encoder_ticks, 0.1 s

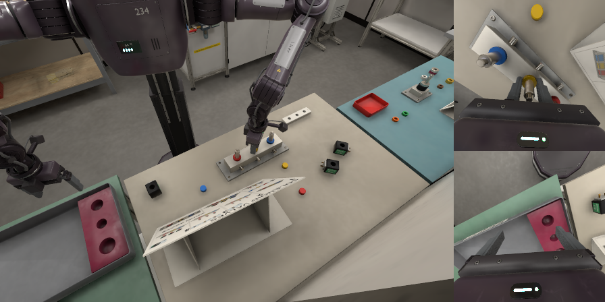R joints 113 61 -129 108 -69 5 134, 440 -322 1002, 0 0 -100, 0 100 0, 110. L joints 87 78 -116 119 -64 -14 7, 339 333 915, 0 0 -100, 85 -52 0, 30. Torso joints 836. Base. Camera 834 143 1620, -58 9 -81, 18 98 -2
3338,2744,576,3277,1262,2101,3572,110,3038,2931,724,3400,1318,1884,2123,30,836,0,0,2048

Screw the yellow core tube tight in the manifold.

3338,2744,576,3277,1262,2101,3572,110,3036,2931,727,3401,1318,1886,1818,0,836,0,0,2048
